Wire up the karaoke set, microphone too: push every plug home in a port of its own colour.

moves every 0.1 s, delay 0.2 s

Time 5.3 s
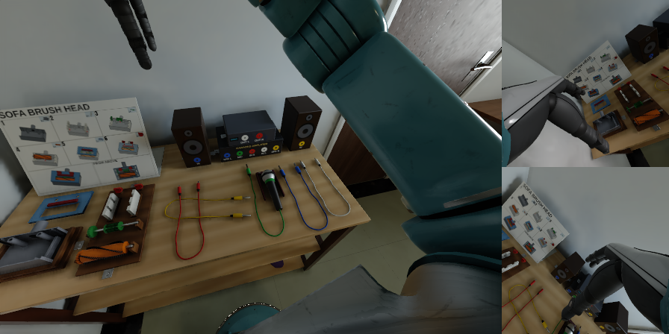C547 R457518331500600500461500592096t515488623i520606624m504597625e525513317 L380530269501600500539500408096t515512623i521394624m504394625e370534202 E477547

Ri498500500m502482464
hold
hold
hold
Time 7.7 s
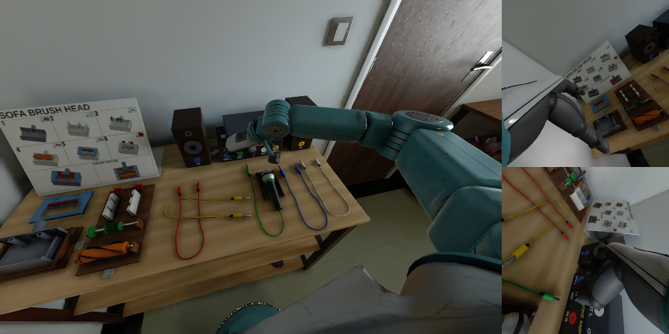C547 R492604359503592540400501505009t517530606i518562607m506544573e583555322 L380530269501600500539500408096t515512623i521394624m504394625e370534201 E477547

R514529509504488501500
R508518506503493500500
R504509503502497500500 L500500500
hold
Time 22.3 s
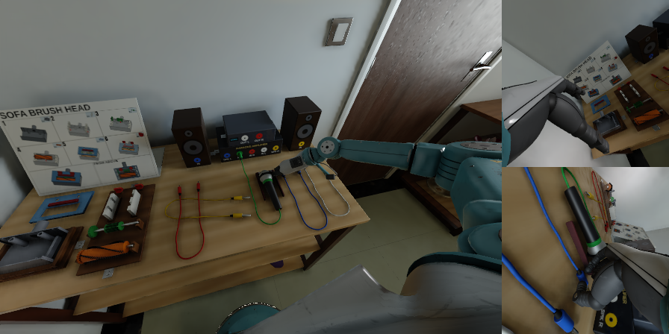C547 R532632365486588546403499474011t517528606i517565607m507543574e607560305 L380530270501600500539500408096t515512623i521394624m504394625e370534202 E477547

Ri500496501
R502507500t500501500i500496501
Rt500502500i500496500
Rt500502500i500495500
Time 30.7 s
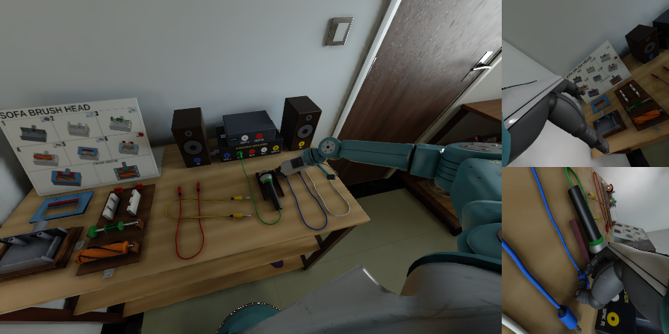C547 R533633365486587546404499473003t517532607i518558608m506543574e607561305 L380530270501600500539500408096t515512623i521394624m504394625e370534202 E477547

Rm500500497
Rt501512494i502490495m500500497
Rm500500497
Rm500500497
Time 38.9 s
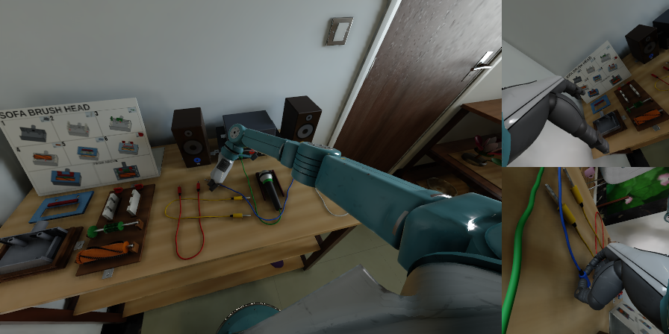C547 R464633352455588517465500406003t518533607i518558608m507543566e537572319 L380530269501600500539500408096t515512623i521394624m504394625e370534201 E477547

R496484501500507499500e514493506
R492484502500514500500e517496505
R488486502499519500500e517498504
R485491503499524499500
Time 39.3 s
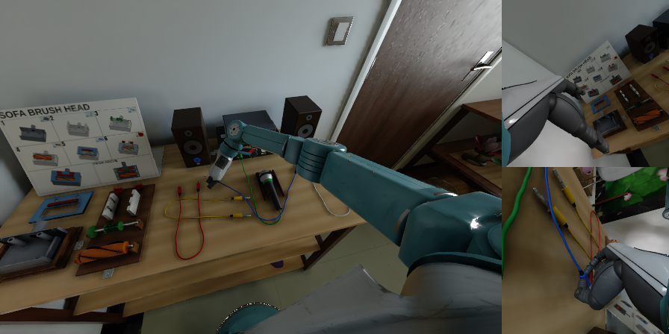C547 R463629352457588519461501408003t518533607i518558608m507544564e541570321 L380530269501600500539500408096t515512623i521394624m504394625e370534201 E477547

R484496504499527499500
R483498504499528499500
R483499504499528499500
R482499504499527500500
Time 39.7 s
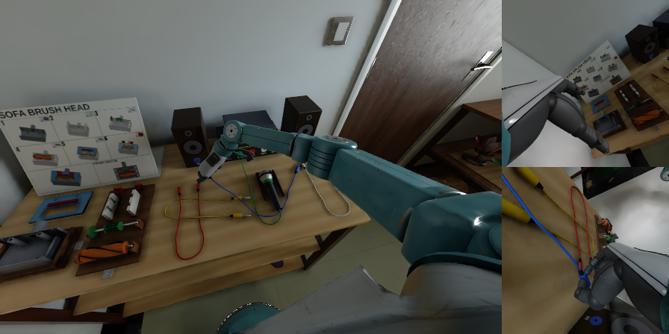C547 R457625354467589531432501426003t518533607i518558608m507544563e547569322 L380530269501600500539500408096t515512623i521394624m504394625e370534201 E477547

R483500505499526500500
R485501506499521500500
R489502508499516500500
R493502508499509500500
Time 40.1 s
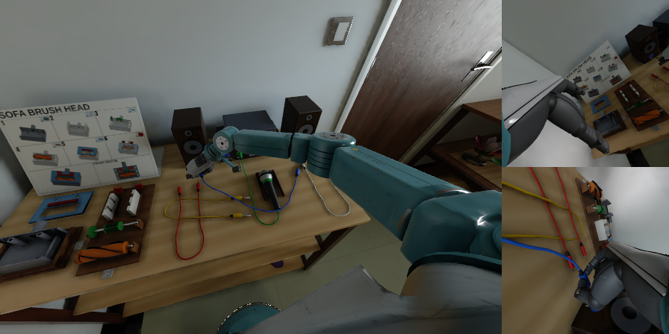C547 R451624356482590541409501459003t518533607i518558608m507544563e545567323 L380530269501600500539500408096t515512623i521394624m504394625e370534202 E477547

R497502506500504500500
R499501503
hold
R500500500
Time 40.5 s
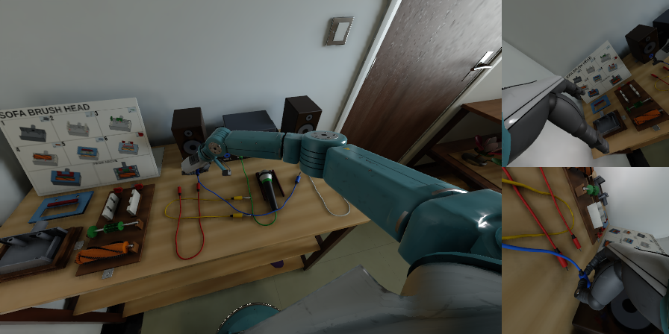C547 R447625359489590542404501473003t518533607i518558608m507544563e540567322 L380530269501600500539500408096t515512623i521394624m504394625e370534202 E477547

hold
R500500500
R500500503
R499499505
R498499506
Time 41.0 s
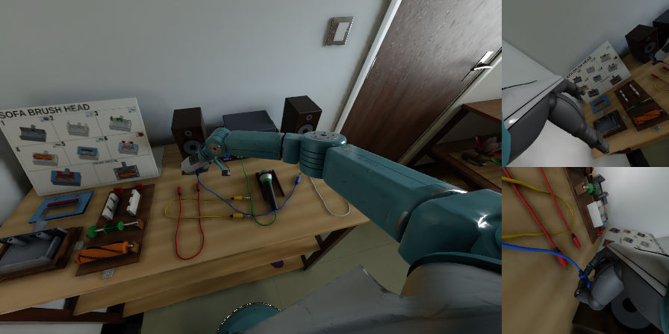C547 R447625360489590542404501473003t518533607i518558608m507544563e540567322 L380530269501600500539500408096t515512623i521394624m504394625e370534202 E477547

R498498507
R498499506
R498500506
R499500505
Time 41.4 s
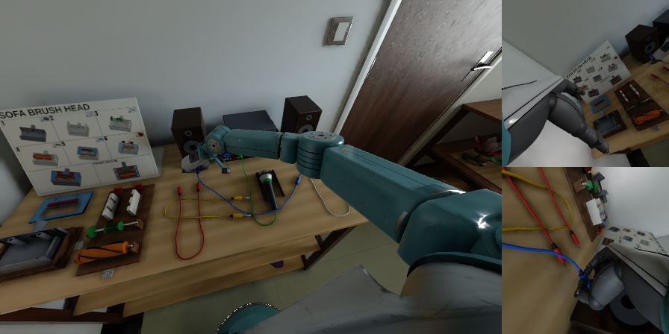C547 R447625362489590542404501473003t518533607i518558608m507544563e538567322 L380530269501600500539500408096t515512623i521394624m504394625e370534202 E477547

R499500504
R499500503
R499500503
hold
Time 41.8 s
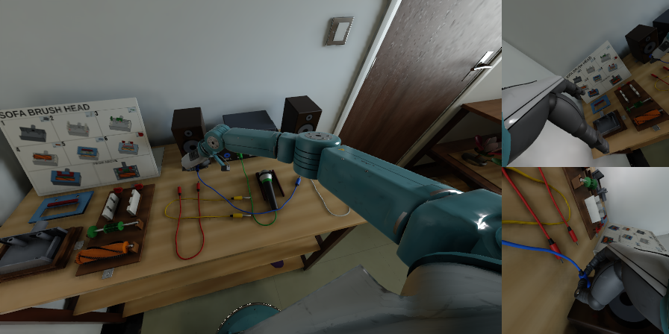C547 R446625364489590542404501473003t518533607i518558608m507544563e536567321 L380530269501600500539500408096t515512623i521394624m504394625e370534202 E477547

hold
hold
R499500503t502518489i504482488
R498500507t503527481i506475480
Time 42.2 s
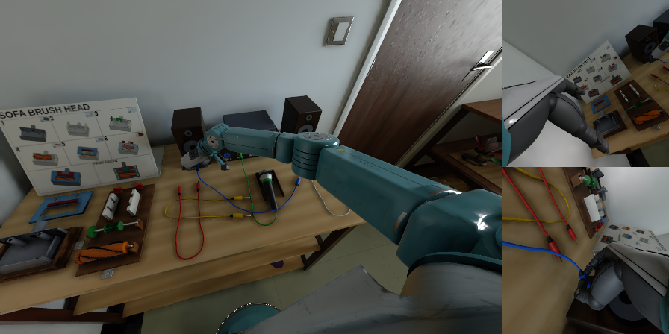C547 R446625365489590542404501473003t518533607i518558608m507544563e535567321 L380530269501600500539500408096t515512623i521394624m504394625e370534202 E477547

R498500508i506475479m500501500
R498500508t503529480i506474479
R498500510t503529479
R498500511i506474479m500500499
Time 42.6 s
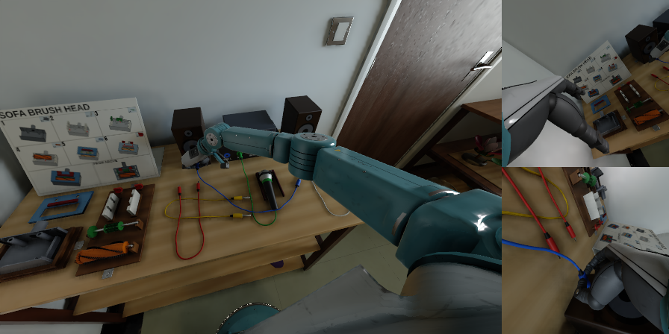C547 R445625367489590542404501473003t519533607i519558608m507544563e533567320 L380530269501600500539500408096t515512623i521394624m504394625e370534202 E477547

R498500511
R499499513
R499499514
R499499514
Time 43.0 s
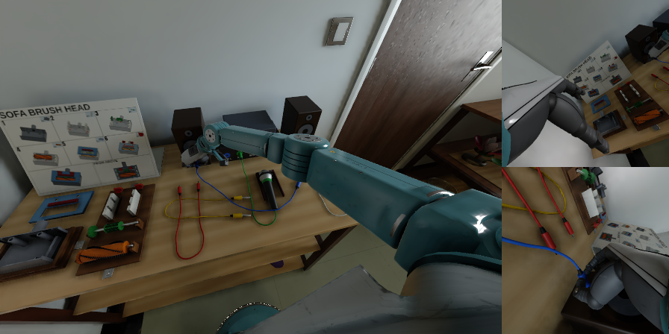C547 R444625370489590541404501473003t522533608i519557608m507545563e529566319 L380530269501600500539500408096t515512623i521394624m504394625e370534202 E477547

hold
hold
hold
hold
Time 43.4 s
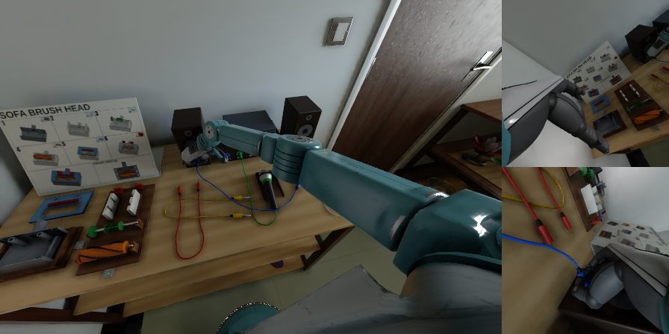C547 R444625373489590541404501472002t523534607i519557608m507545562e524565318 L380530269501600500539500408096t515512623i521394624m504394625e370534202 E477547

Rt497528478
R500499507
R500499508
R500499508
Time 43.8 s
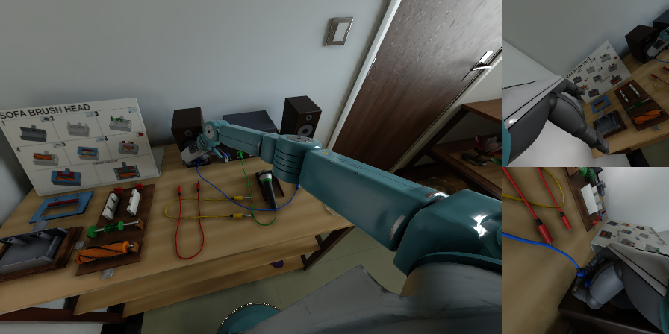C547 R444625373489590541404501472002t523534607i519558608m507545562e524565317 L380530269501600500539500408096t515512623i521394624m504394625e370534202 E477547

R500499509
R500499510t499528478
hold
R500499509
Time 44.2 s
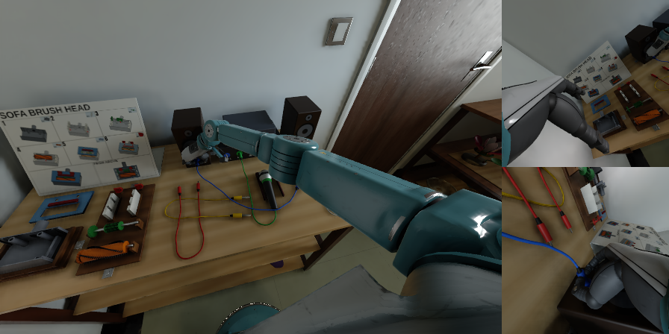C547 R443625374489591541404501472002t523534607i519557608m507545562e522565317 L380529269501600500539500408096t515512623i521394624m504394625e370534202 E477547

hold
hold
R500499504
R501500499t498522486i504479486
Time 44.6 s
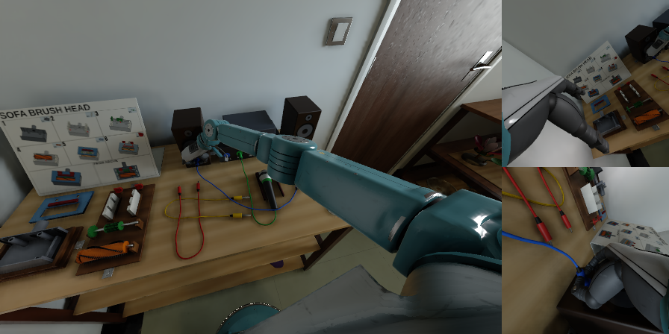C547 R443625374489590541404501472002t524534607i519557608m507545562e521565316 L380529269501600500539500408096t515512623i521394624m504394625e370534202 E477547

R501501498500502501500t499508496i501492496
Rt500499500i500500499
R500501499i500501499
Rt501498500i501502499
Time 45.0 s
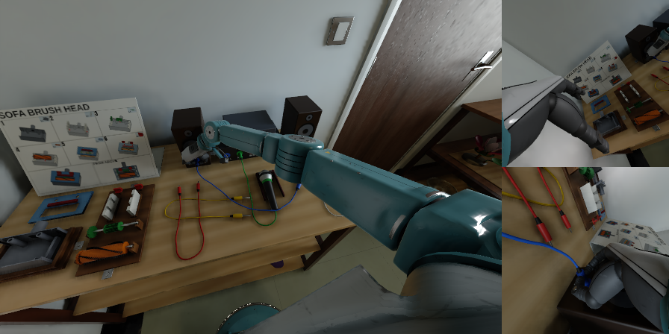C547 R444625373488590542404500473003t524534607i518558609m507545562e525566318 L380530269501600500539500408096t515512623i521394624m504394625e370534201 E477547

Rt501498500i500502500
Rt501497500i500503500
hold
Rt500497500i500502500
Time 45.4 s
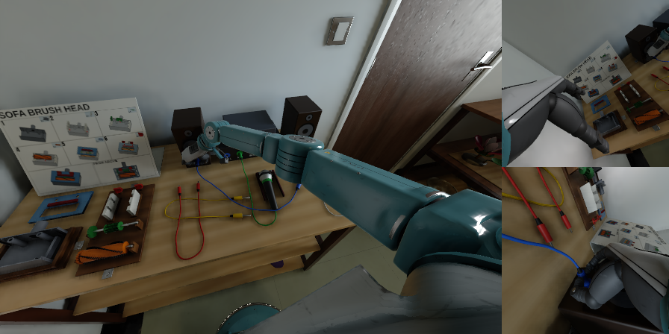C547 R444625373489590542404500473006t524531607i519560608m507545562e526566318 L380530269501600500539500408096t515512623i521394624m504394625e370534202 E477547

R500496498t496497500i499505500m500499505
R501492495t495498500i499504500m500499506e512494507
R504487490500502500500t495500500m500500506
R508484484500505500500t496500499m500500506
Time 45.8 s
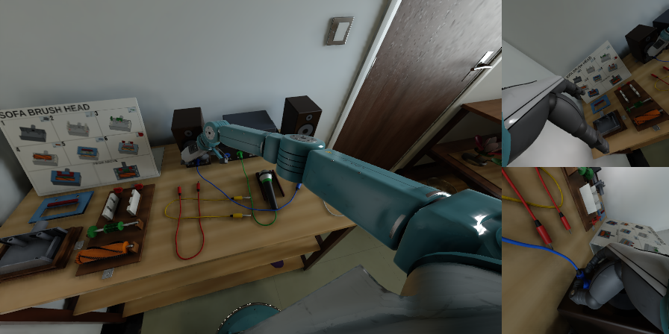C547 R444624372489590542404500473012t523527607i518564608m507544565e526566318 L380530269501600500539500408096t515512623i521394624m504394625e370534201 E477547

R512485481500510500500m500500505
R516488479500516500500m500499504
R519493478499522500500t499500500
R521497480500526501500
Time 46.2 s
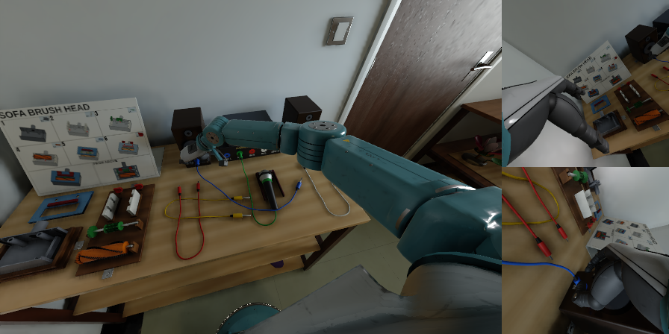C547 R448618365494590544401501484013t518527606i518566608m507544572e538561324 L380530269501600500539500408096t515512623i521394624m504394625e370534202 E477547

R522499481500528501500m500500501
R522498481500529500500
R522498482501529500500
R523499482501530500500
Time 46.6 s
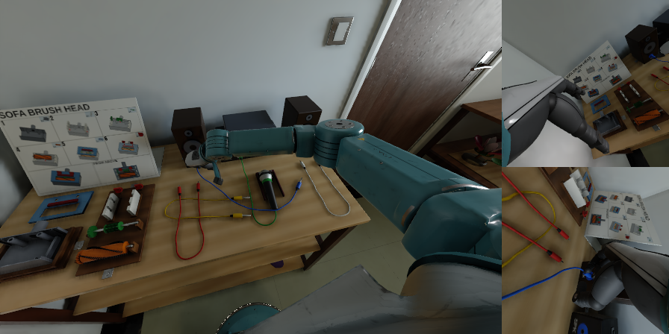C547 R458616357510590543402500522012t517527606i518566608m507543574e548561325 L380530269501600500539500408096t515512623i521394624m504394625e370534201 E477547

R523500482501530499500
R523500482500529499500
R523501481500529499500
R523502482500529499500
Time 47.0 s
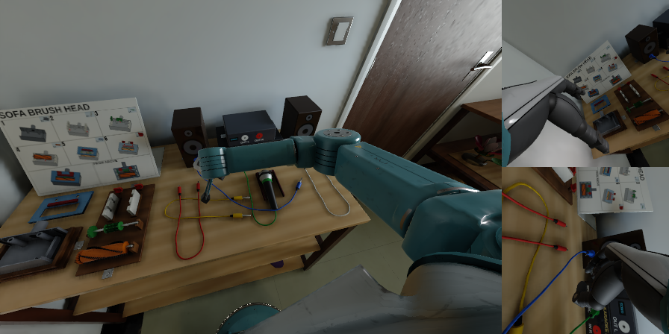C547 R469616349527589536421499561012t517527606i518566608m507543574e548566324 L380530269501600500539500408096t515512623i521394624m504394625e370534202 E477547

R523504482500529498500e487509494
R523505482500529498500e488509493
R522507483500527498500e490511492
R520509485500524498500e490495500
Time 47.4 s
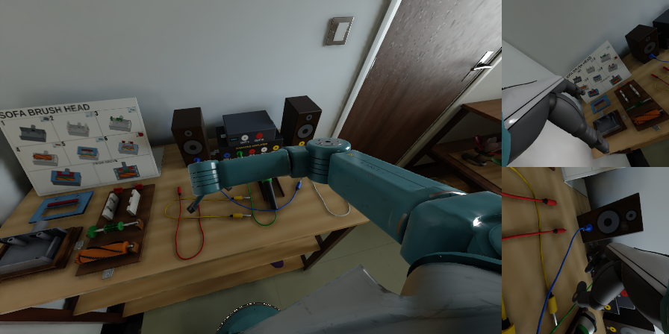C547 R480617340541589522453500589012t517527606i518566608m507543574e544571321 L380530269501600500539500408096t515512623i521394624m504394625e370534202 E477547

R515508489499518499500e490481507
R510505494500512499500e493480507
R505503497500506499500e496489503
hold
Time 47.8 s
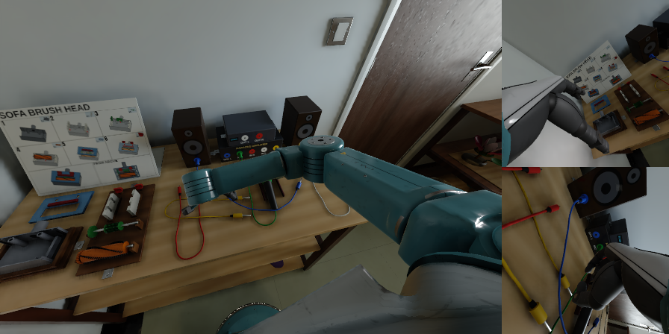C547 R487620334546588508483500599012t517527606i518566608m507543574e540569321 L380530269501600500539500408096t515512623i521394624m504394625e370534201 E477547

hold
hold
R503506500499501500500e501498502
R507512501500503500500e502495503
R511519502500504500500e502494502
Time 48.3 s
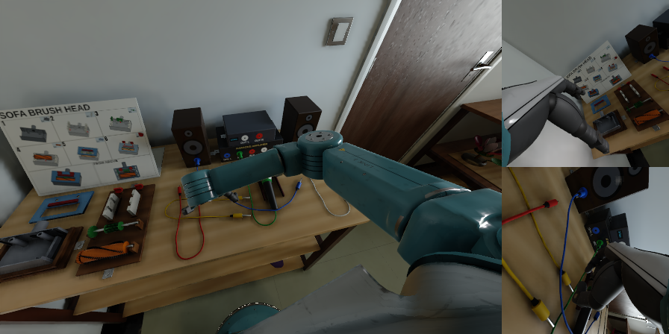C547 R488621334547588507486500599012t517527606i518566608m507543574e539567322 L380530270501600500539500408096t515512623i521394624m504394625e370534201 E477547

R511523502500504500500e500494502
R507523500500503500500e497496501
R500518500e494501499
R494510500
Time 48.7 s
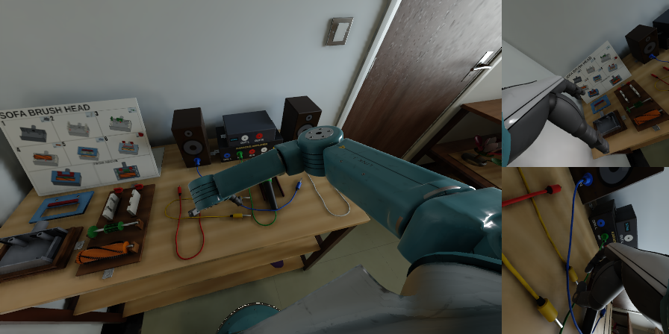C547 R492628334548588504491500600012t517527606i518566608m507543574e540565323 L380530270501600500539500408096t515512623i521394624m504394625e370534201 E477547

R491505499
R491502499
R492501499
hold
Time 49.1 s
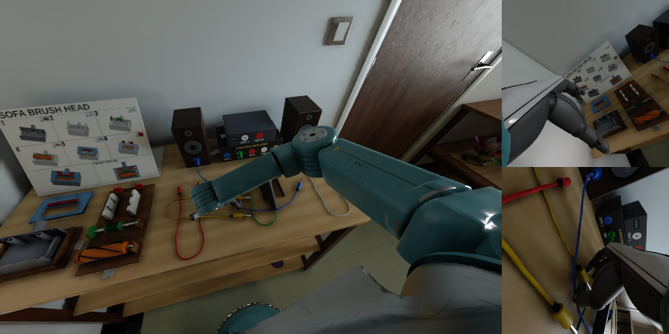C547 R491633334548588504492500600012t517527606i518566608m507543574e536565322 L380530269501600500539500408096t515512623i521394624m504394625e370534202 E477547

hold
hold
Rt500505500i500495500
hold
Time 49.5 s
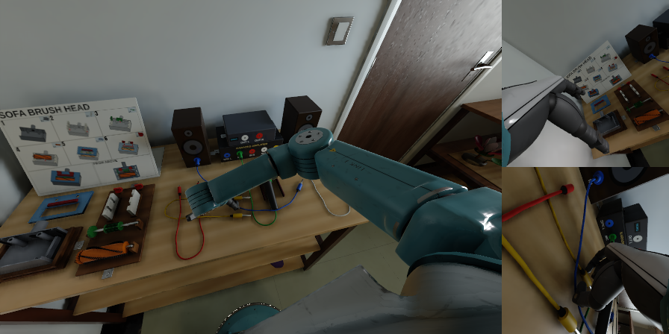C547 R489634334548588504492500600012t517527606i518566608m507543574e535566321 L380530269501600500539500408096t515512623i521394624m504394625e370534202 E477547

Ri501495500
Ri501495500
Rt501502500i501495500
Ri500499500
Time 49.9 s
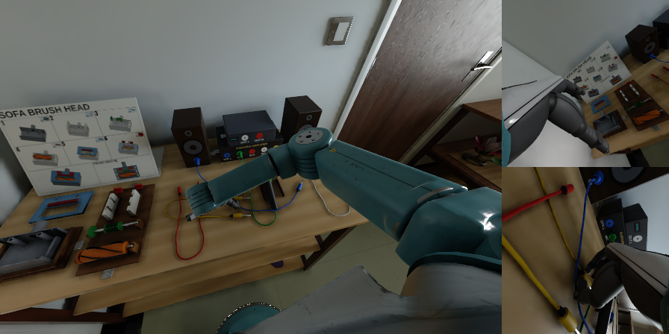C547 R489634334548588504492500600005t517532606i518561608m507543574e535566321 L380530269501600500539500408096t515512623i521394624m504394625e370534202 E477547

Rt501503498i501495497m500500499
Rt501508496i502491495m500500497
Rt501511494i502488493
Ri502488494m500500497
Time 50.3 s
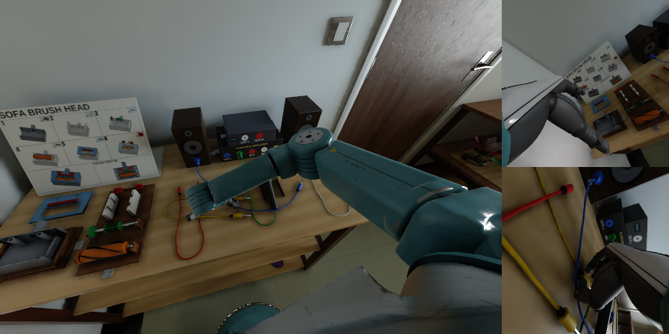C547 R489634334548588504492500600003t518533606i519558608m507543574e535566321 L380530269501600500539500408096t515512623i521394624m504394625e370534202 E477547

Rm500500497
Rt501511495m500500497
Rm500500497
hold
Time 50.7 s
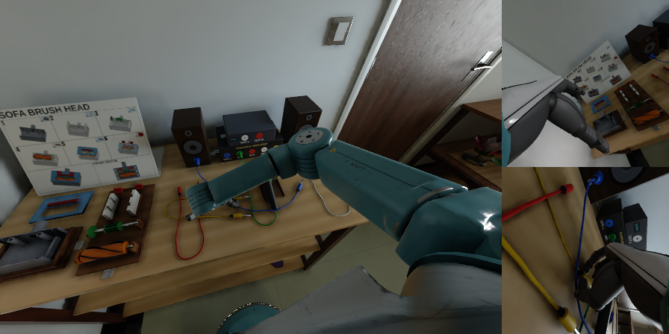C547 R489633334548588504492500600002t518534606i522557608m507543570e535566321 L380530269501600500539500408096t515512623i521394624m504394625e370534202 E477547

Ri499488493m500500497
hold
R499500499499500500500t501511494m500500497
R500497499
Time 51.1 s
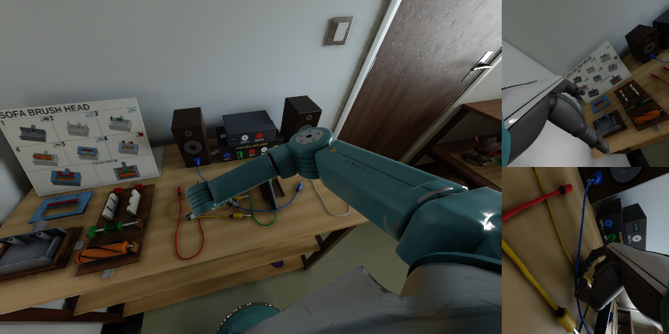C547 R489633334548588504493500600001t517534606i525556608m507543566e535565321 L380530269501600500539500408096t515512623i521394624m504394625e370534202 E477547

R502489501499498500500i494491495m500501498
R504479504498496501500
R509471508495493502500i495489494m500501499
R514465512492488502500e533471513
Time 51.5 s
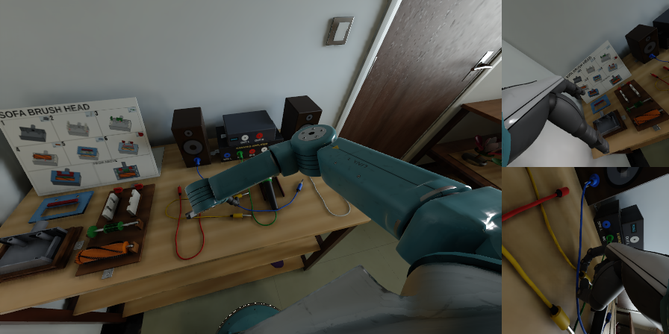C547 R489630334547588504491501600001t516535605i524557609m507544564e536564322 L380530269501600500539500408096t515512623i521394624m504394625e370534202 E477547

R519465517490483502500e543468512
R523470520489480502500e550472508
R525478522489477501500e553479503
R525486522490475501500e550482499
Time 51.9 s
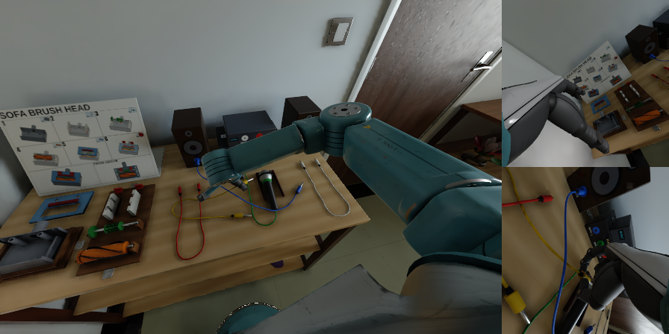C547 R495616340544590502471512595000t516535605i527556609m507545563e549554327 L380530270501600500539500408096t515512623i521394624m504394625e370534201 E477547

R525493522492474500500e546488495
R526497521495473499500e542492492
R525498520497473500500
R525500519499473501500
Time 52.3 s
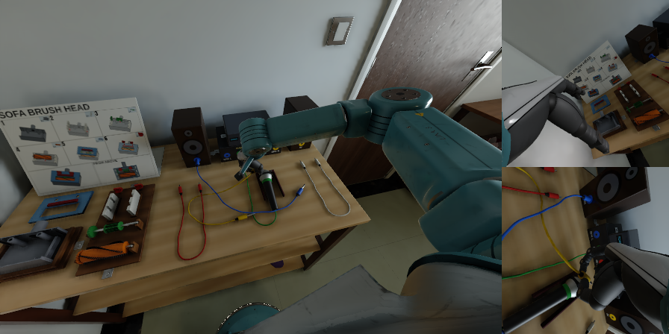C547 R506610350542591506438523575000t516535606i527556609m507545563e571546327 L380530269501600500539500408096t515512623i521394624m504394625e370534201 E477547

R524502519501472502500
R524503518503472503500
R524504517504472504500
R523507516504472506500
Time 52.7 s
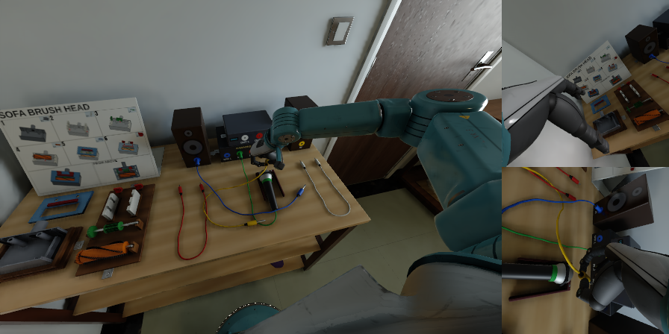C547 R516610358534591522413522544000t516535606i527556609m507545563e587544322 L380529269501600500539500408096t515512623i521394624m504394625e370534202 E477547

R521510515503474507500
R519513514503476507500
R518516514503478507500
R516519516503479507500
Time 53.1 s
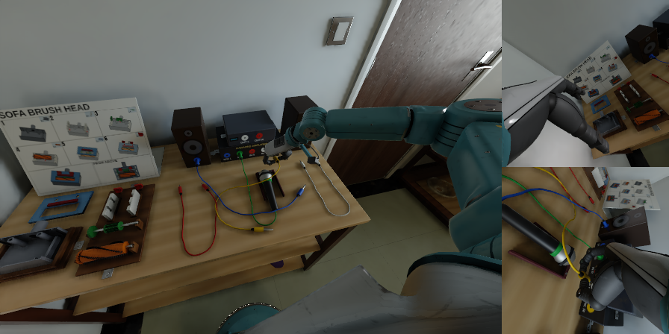C547 R525614366514592536401512508000t516535606i527556609m507545563e600545314 L380529269501600500539500408096t515512623i521394624m504394625e370534202 E477547

R514521519503481507500
R509519520502485506500t504511495i494489493
R503514520501490504500
R499509516501495502500
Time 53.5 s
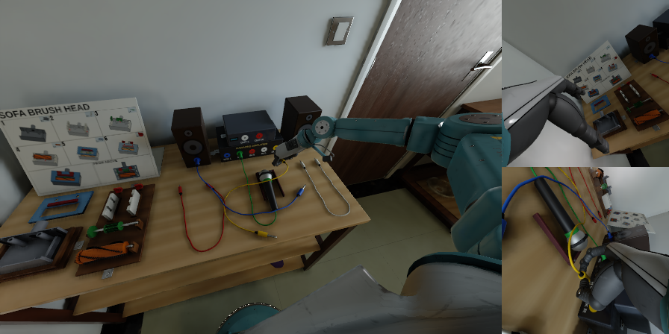C547 R531622373494591541402502480000t516535606i527556609m507545563e602550312 L380529269501600500539500408096t515512623i521394624m504394625e370534202 E477547

R498505511501498501500
hold
R499500501
hold
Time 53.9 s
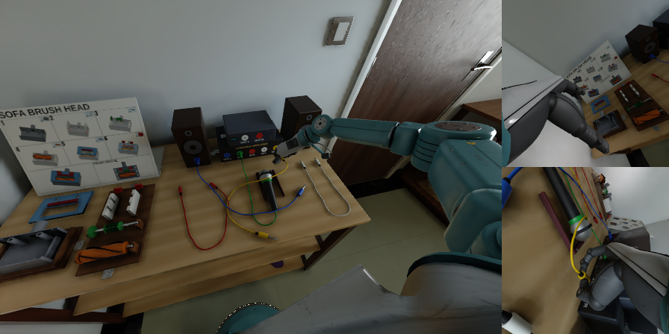C547 R531626379488590541404499474000t516535606i527556609m507545563e597556315 L380529269501600500539500408096t515512623i521394624m504394625e370534202 E477547

R500500500
hold
hold
hold
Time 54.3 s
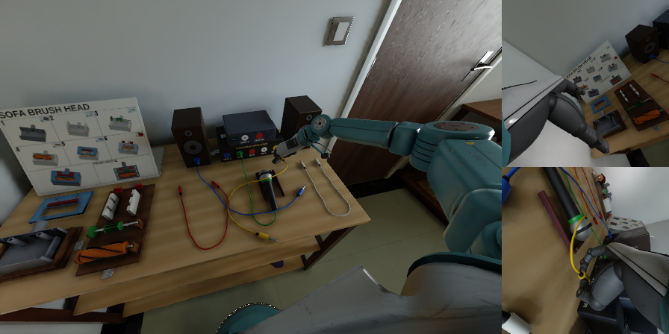C547 R531626379488590541404500474000t516535606i527556609m507545563e597556315 L380530269501600500539500408096t515512623i521394624m504394625e370534202 E477547

hold
hold
hold
hold
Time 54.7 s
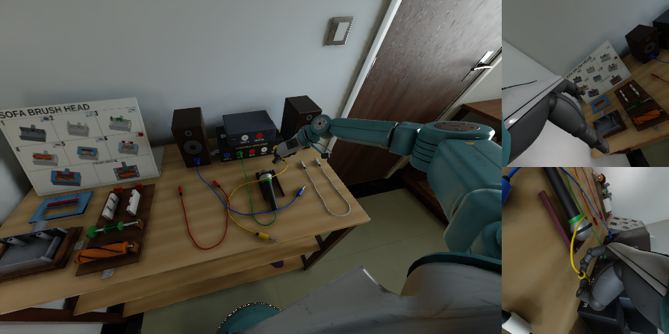C547 R531626379488590541404500474000t516535606i527556609m507545563e597556315 L380530269501600500539500408096t515512623i521394624m504394625e370534202 E477547

hold
hold
R500498502502501500500
R500496504505502501500
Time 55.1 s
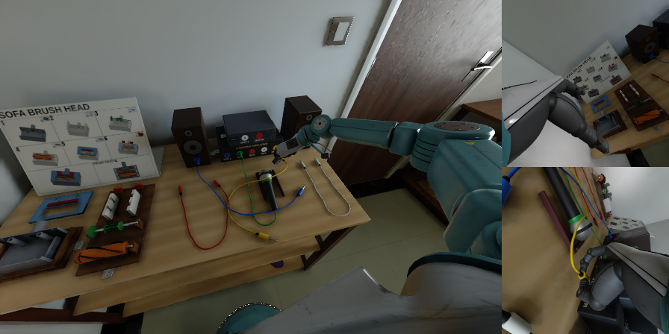C547 R531626379488590541404500474000t516535606i527556609m507545563e597556315 L380530269501600500539500408096t515512623i521394624m504394625e370534202 E477547

R500495505506502502500
R500496505506502502500
hold
hold
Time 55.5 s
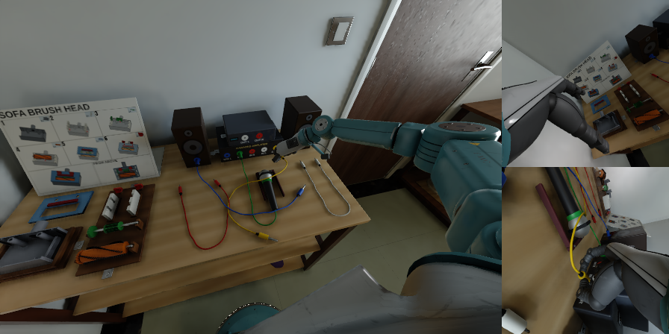C547 R531624381488587547403500476000t516535606i527556609m507545563e598556314 L380529269501600500539500408096t515512623i521394624m504394625e370534202 E477547

R500499500
hold
hold
R500500500
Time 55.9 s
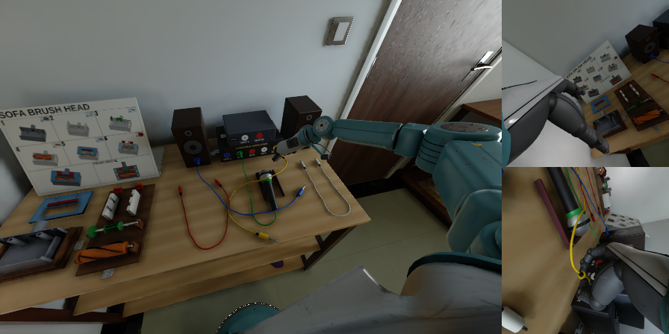C547 R531623382488586549403500477000t516535606i527556609m507545563e599556313 L380530269501600500539500408096t515512623i521394624m504394625e370534202 E477547

Rt505511494i494488492
R500501500500502500500
R501501501501506500500
R501501502502509500500
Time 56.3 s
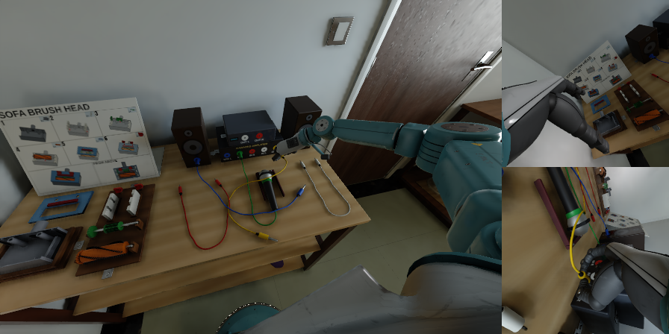C547 R531623382488586549403499477001t516535606i525557609m507545563e599555313 L380530269501600500539500408096t515512623i521394624m504394625e370534202 E477547

R501502502502510500500
R501502502501510500500
R502502502501510500500
R502502502502510500500
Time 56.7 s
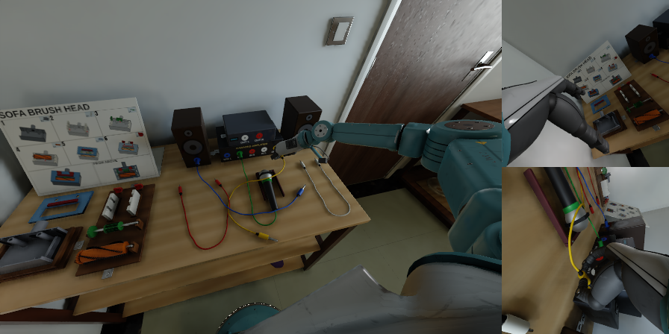C547 R531624383495585552400500490001t517535606i524557609m507545563e600554313 L380530269501600500539500408096t515512623i521394624m504394625e370534202 E477547

R501502502502510500500
R500501502501508501500
R500500503
R499500504
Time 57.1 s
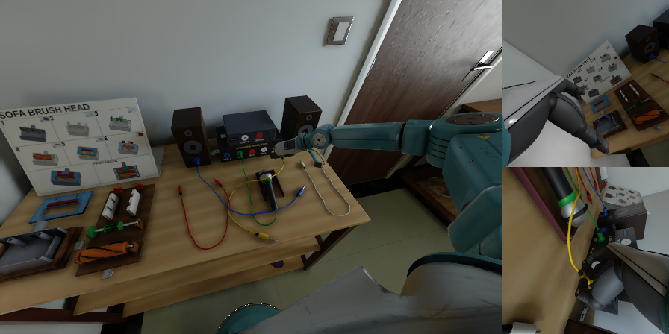C547 R532625384502584555400500505001t517534606i524557609m507545563e600551313 L380530269501600500539500408096t515512623i521394624m504394625e370534202 E477547

R498500504
R497500503
R496500502t502512494i497488493
R496500502
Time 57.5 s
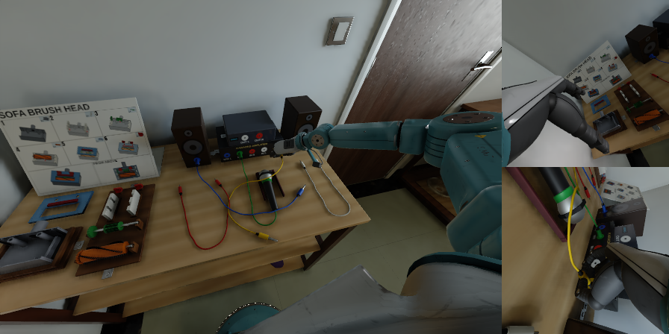C547 R532625385503584555400499506001t518534606i524557609m507545563e599551314 L380530269501600500539500408096t515512623i521394624m504394625e370534202 E477547

hold
hold
hold
hold
